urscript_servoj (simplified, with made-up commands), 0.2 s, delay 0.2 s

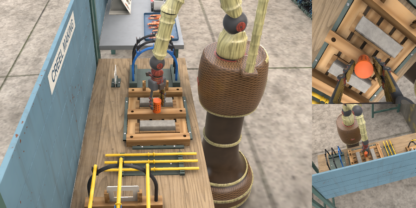R joints -17 22 51 95 -1 12 -109, 453 133 104, 0 -1 -100, -79 -61 1, 60. Torso joints 374. Base. Camera 532 1703 1324, -4 -79 -61, -100 4 1
servoj([-0.3050, 0.3831, 0.8904, 1.6520, -0.0191, 0.2154, -1.8998])
rq_move(139)
set_torso([0.374])
set_base([0.000, 0.000, 0.0000])

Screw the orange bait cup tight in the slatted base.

servoj([-0.3061, 0.3875, 0.8825, 1.6584, -0.0305, 0.2119, -2.3668])
rq_move(166)
